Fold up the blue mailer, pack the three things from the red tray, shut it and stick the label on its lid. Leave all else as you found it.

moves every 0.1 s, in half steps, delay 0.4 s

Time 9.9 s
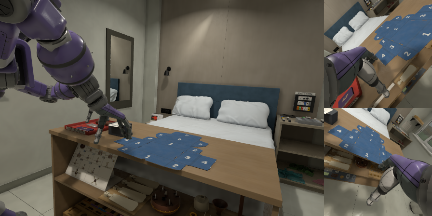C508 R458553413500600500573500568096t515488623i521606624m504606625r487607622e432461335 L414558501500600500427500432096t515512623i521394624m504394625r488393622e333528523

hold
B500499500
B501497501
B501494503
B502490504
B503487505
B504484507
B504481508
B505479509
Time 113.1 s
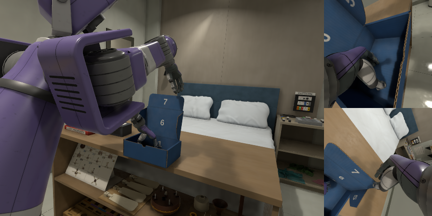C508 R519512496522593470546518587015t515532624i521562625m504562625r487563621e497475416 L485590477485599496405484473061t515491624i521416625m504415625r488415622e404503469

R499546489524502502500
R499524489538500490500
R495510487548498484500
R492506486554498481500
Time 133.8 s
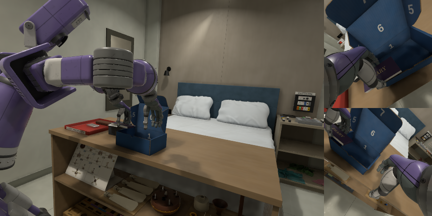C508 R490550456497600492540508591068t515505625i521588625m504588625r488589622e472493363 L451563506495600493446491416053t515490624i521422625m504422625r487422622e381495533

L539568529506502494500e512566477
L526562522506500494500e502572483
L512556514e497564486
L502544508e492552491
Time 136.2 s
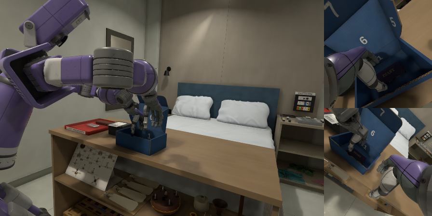C508 R490550456496600492540508591068t515505625i521588625m504588625r488589622e472493363 L466568504498600497445497416072t515497625i521410626m504410625r487409622e387515526

L388506579497500502500e371496552
L394506585
L401506593
L408506598
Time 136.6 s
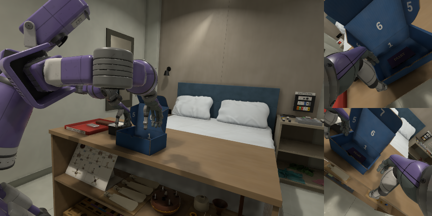C508 R490550456496600493540508591068t515505625i521588625m504588625r488589622e472493363 L444565509495600492445491417072t515497624i521410626m504410625r487409622e372514537

L417504602
L421504609
L423504612
L425502611
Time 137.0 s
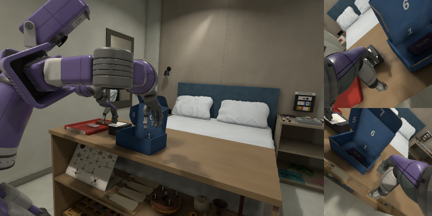C508 R490550456497600493540508591068t515505625i521588625m504588625r488589622e472493363 L419566530495599491445490417072t515497624i521410626m504410625r487409622e335513547

L421504609502500499500e421476478
L419504605503500498500e429476476
L415504603507500496500
L412506600507502496500
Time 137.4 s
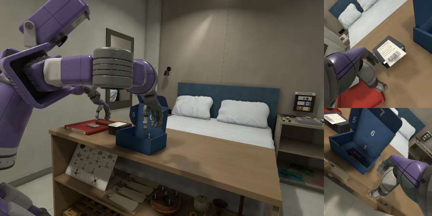C508 R490550456497600493540508591068t515505625i521588625m504588625r488589622e472493363 L401567554494599491445489417072t515497624i521410626m504410625r487409622e312509544

L409508595509502495500
L410508589510502494500
L432506563509502495500
L462502535
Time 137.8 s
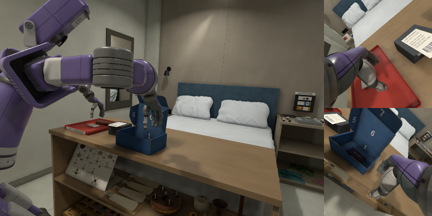C508 R490550456497600493540508591068t515505625i521588625m504588625r488589622e472493363 L385568575496600493445492417072t515497624i521410626m504410625r487409622e301506540

L484502516
hold
hold
hold
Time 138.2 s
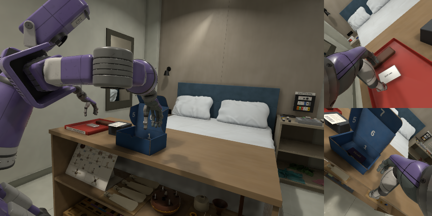C508 R490550456497600492540508591068t515505625i521588625m504588625r488589622e472493363 L367570593500600499443499418072t515497624i521410626m504410625r487409622e291504535

hold
L512518498i500499500r500501500
L525538495t500495500i500502500m500501500
L530556497t500499500i500501500
L530566497t500497500i500501500m500502500
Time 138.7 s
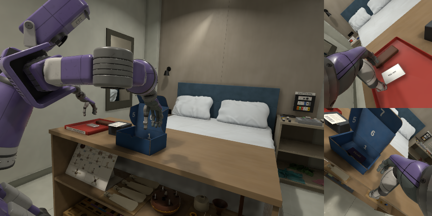C508 R490550456497600492540508591068t515505625i521588625m504588625r488589622e472493363 L365570595500600499443500418072t515497624i521410626m504410625r487409622e291503534

L520568498t500502500m499500500e528520514
L509560500m500499500
L503540501m500499500
L499524498
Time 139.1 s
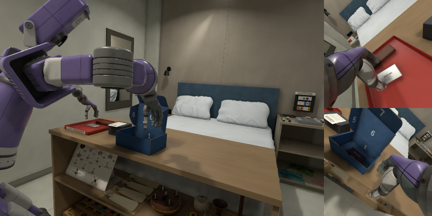C508 R490550456497600492540508591068t515505625i521588625m504588625r488589622e472493363 L370579595500600499443499418069t515494625i521411626m504411625r487410622e297508537

hold
hold
L500500500
hold
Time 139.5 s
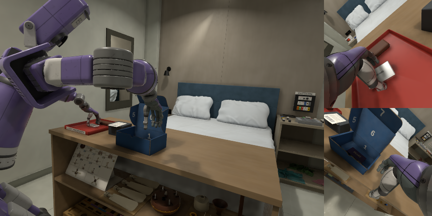C508 R490550456497600492540508591068t515505625i521588625m504588625r488589622e472493363 L372590594500600499443499418070t515496625i521411626m504410625r487410622e300511539

Lt500498500i500502500m500503500r500503500
Lt500496500i500504500m500505500r500505500
Lt500496500m500505500r500505500
Lt500496500i500504500m500505500r500505500
Lt500496500i500504500m500505500r500505500
Lt500496500i500504500m500505500r500505500
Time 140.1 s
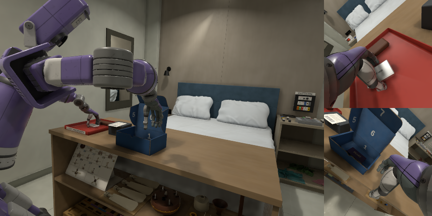C508 R490550456497600492540508591068t515505625i521588625m504588625r488589622e472493363 L372591594500600499443500418068t515495625i521412626m504412625r487411622e300511539

Lt500496500i500505500m500505500r500505500
Lt500496500i500505500m500505500r500505500
Lt500501500i500505500m500501500r500505500
Li500505500m500499500r500501500
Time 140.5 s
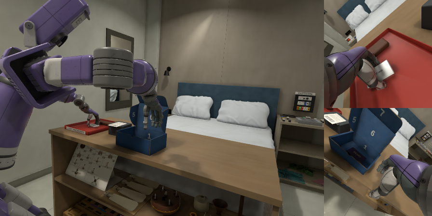C508 R490550456497600492540508591068t515505625i521588625m504588625r488589622e472493363 L372591594500600499443500418057t515490625i521417626m504419625r487418622e300511539

Lt500495500i500502500m500501500
Lt500486499i500504499m500504499r500501500
Lt500480498i500507499m500506499r500503500
Li500509499
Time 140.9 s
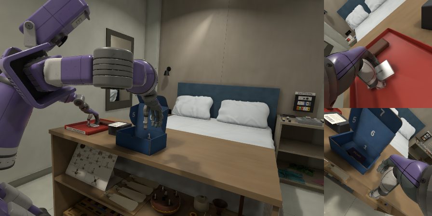C508 R490550456497600492540508591068t515505625i521588625m504588625r488589622e472493363 L372591594500600499443500418053t516490625i521422626m504422626r487423622e300511539

L500498500t500481497i500510498m500507498
L500490500
L502478499m500507499r501504499
L505456493
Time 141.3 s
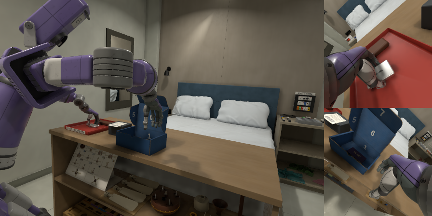C508 R490550456497600492540508591068t515505625i521588625m504588625r488589622e472493363 L372591594500600499443500418051t516488625i521422626m504422625r487422622e300511539

L513438479498500501500
L533434452495498503500
L550442426491498505500
L562452410492498507500
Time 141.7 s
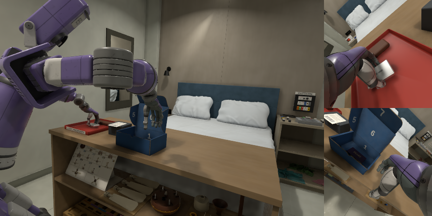C508 R490550456497600492540508591068t515505625i521588625m504588625r488589622e472493363 L372589594500600499443500418050t516488624i521423625m504423625r487423622e300510539

L569458399492498507500e533494518
L575466396493498504500
L578472394495498503500
L581480390
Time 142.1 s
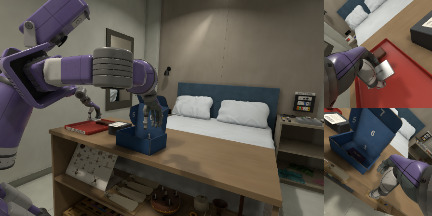C508 R490550456497600492540508591068t515505625i521588625m504588625r488589622e472493363 L379576584498600496444496417050t516488624i521423625m504423625r488423622e298507538

L580484393498500501500
L582486389e606512521
L583488394
L586488396
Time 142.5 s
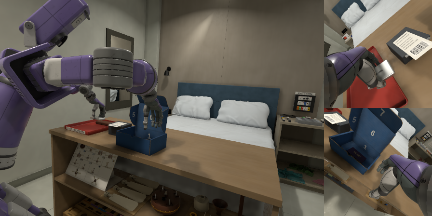C508 R490550456497600492540508591068t515505625i521588625m504588625r488589622e472493363 L395568561495600492446490417050t516488624i521423625m504423625r488423622e308508543

L592490398e635518491
L599492407e638510480
L602496420502502499500e631506468
L606498424e626506454
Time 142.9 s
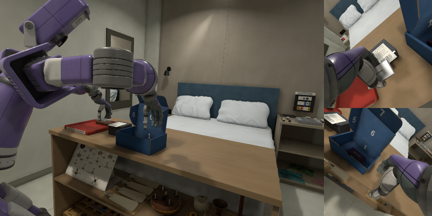C508 R490550456497600492540508591068t515505625i521588625m504588625r488589622e472493363 L415565535494599492446490416050t516488624i521423625m504423625r488423622e337513547

L609498429501500497500e620504444
L611504436503500496500e609504437
L604512448e592504435
L592526471504500495500e570508440
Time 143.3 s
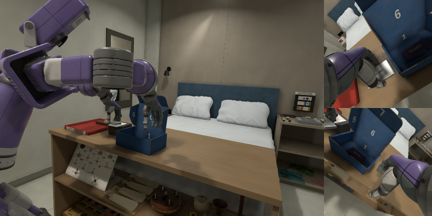C508 R490550456497600492540508591068t515505625i521588625m504588625r488589622e472493363 L434563517494600492446490417050t516488624i521423625m504423625r488423622e360514543

L581542493506500494500e549514449
L566554516508502493500
L553562530508502493500
L536560528
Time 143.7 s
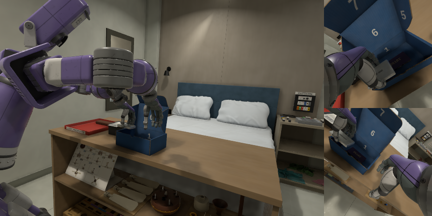C508 R490550456497600492540508591068t515505625i521588625m504588625r488589622e472493363 L460565502496600494446492416050t516488624i521423625m504423625r488423622e388515526

L521556518503500496500
L508550509
L502544503
L499530503
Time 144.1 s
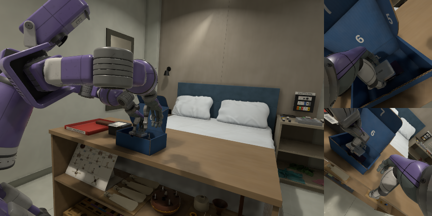C508 R490550456497600492540508591068t515505625i521588625m504588625r488589622e472493363 L474577505499600499446498416050t516488624i521423625m504423625r488423622e393521518

L499514503
L498506501
hold
hold
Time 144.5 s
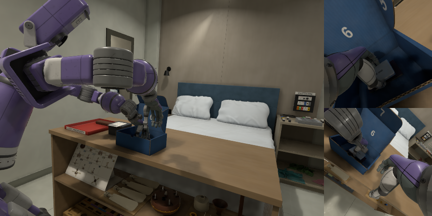C508 R490550456497600492540508591068t515505625i521588625m504588625r488589622e472493363 L476586507500600499445499416050t516488624i521423625m504423625r488423622e393525515

hold
hold
hold
hold
